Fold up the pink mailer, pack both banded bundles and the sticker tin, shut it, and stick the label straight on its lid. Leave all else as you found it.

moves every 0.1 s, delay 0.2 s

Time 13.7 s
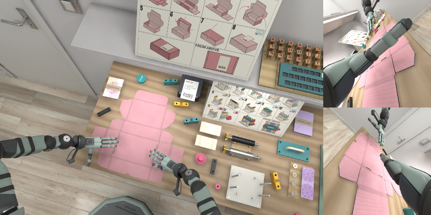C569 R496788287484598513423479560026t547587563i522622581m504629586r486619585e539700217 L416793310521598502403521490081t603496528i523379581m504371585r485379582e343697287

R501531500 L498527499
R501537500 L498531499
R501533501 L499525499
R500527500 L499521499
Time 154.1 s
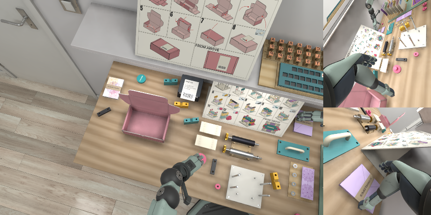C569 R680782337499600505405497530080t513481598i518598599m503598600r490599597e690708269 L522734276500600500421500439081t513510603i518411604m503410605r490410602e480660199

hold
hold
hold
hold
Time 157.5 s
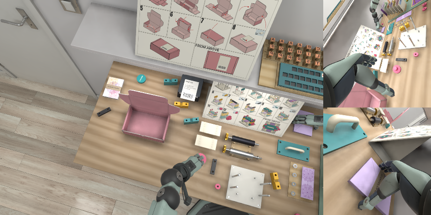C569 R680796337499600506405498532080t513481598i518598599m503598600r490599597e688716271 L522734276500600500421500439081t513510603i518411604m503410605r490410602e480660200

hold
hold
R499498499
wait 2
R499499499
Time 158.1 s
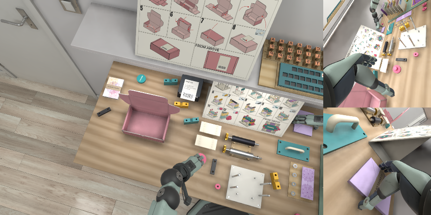C569 R680795338499600506405498532080t513481598i518598599m503598600r490599597e687716271 L522734276500600500421500439081t513510603i518411604m503410605r490410602e480660200

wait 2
Ri500499500r500499500
Rt500504502i500496502m500496502r500496503
Rt500504503i500496503m500495503r500495503
hold
Rt500503502i500496503m500496503r500494503
Rt500505502i500493503m500495503r500495502
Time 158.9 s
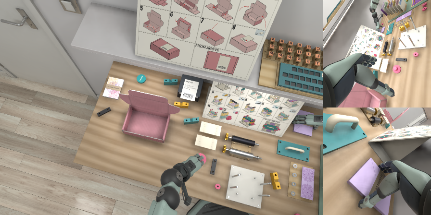C569 R680795338499600506405498532080t513484601i518594602m503594603r490594600e687716271 L522734276500600500421500439081t513510603i518411604m503410605r490410602e480660200

Rt500507503i500493503m500495502r500495502
Ri500498501m500494501r500496501
Rt500502500m500495500r500499500
Rt500507502i500496501m500499500r500499500
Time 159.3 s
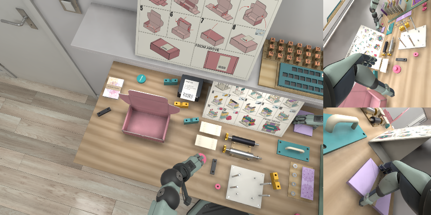C569 R680795338499600506405498532080t512486602i518591604m503590605r490590602e687716271 L522734276500600500421500439081t513510603i518411604m503410605r490410602e480660200

Rt500515504i500492503m500498501r500498501
Rt500522505i500488503m500496501r500496501
Rm500494501
Rt500521504
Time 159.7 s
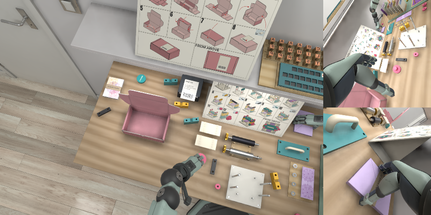C569 R680795338499600506405498532080t513488603i518590604m503590605r490589602e687716271 L522734276500600500421500439081t513510603i518411604m503410605r490410602e480660200

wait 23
R499498499
R499488497500501500500
R498478494499503500500
R497474486498509499500
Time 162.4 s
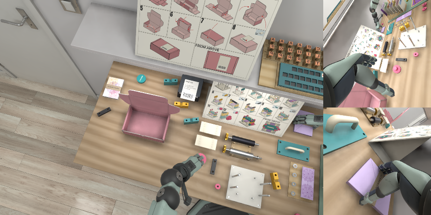C569 R680795338500600505405498532080t513488603i518589604m503589605r490589602e688715271 L522734276500600500421500439081t513510603i518411604m503410605r490410602e480661200

R495475478497515497500
R494476474497517497500
R492477474497517497500
R486478472496515498500
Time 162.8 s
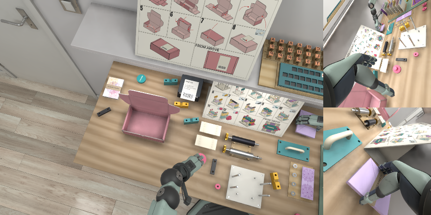C569 R679785331503600502411502546080t513488603i518589604m503589605r490589602e700709258 L522734276500600500421500439081t513510603i518411604m503410605r490410602e480660200

R478477471497513498500
R471478469498509498500t499520504m500494501
R465477467498507499500
R462478469498506499500
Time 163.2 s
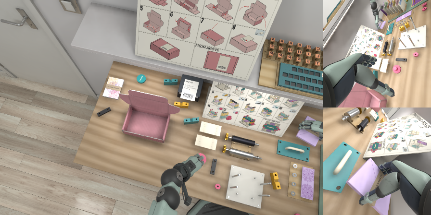C569 R672776320506600497423507563080t513488603i518589604m503589605r490589602e708707245 L522734276500600500421500439081t513510603i518411604m503410605r490410602e480660200

R459477475498506499500
R456477486498505500500
R453477495499505500500
R451477500499505499500e481491535
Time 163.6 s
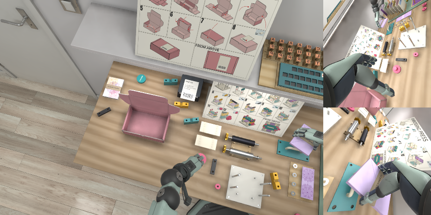C569 R656767309508599493429510570080t513488603i518589604m503589605r490589602e708706245 L522734276500600500421500439081t513510603i518411604m503410605r490410602e480660200

R451476501498505499500e476487538
R451476501498505499500e471483539
R452475502499505499500e467480537
R451476502499505500500
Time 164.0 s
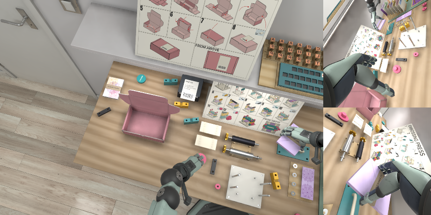C569 R635757310508599491435512575080t513488603i518589604m503589605r490589602e699700259 L522734277500600500421500439081t513510603i518411604m503410605r490410602e480660200

R455478502499505500500e463477529
R472486501e475480516
R490494499e489491506
hold
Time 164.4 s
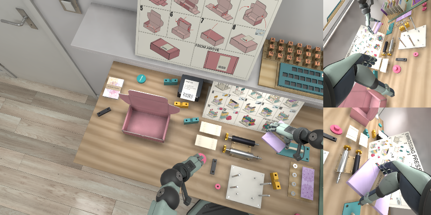C569 R616748311508599489440514579080t513488603i518589604m503589605r490589602e685691271 L522734276500600500421500439081t513510603i518411604m503410605r490410602e480660200

R502500498500500500500
hold
hold
hold
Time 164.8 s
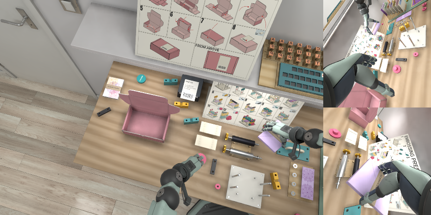C569 R615747311508599489440514579080t513488603i518589604m503589605r490589602e685691271 L522734276500600500421500439081t513510603i518411604m503410605r490410602e480660200

hold
R502500499
hold
hold
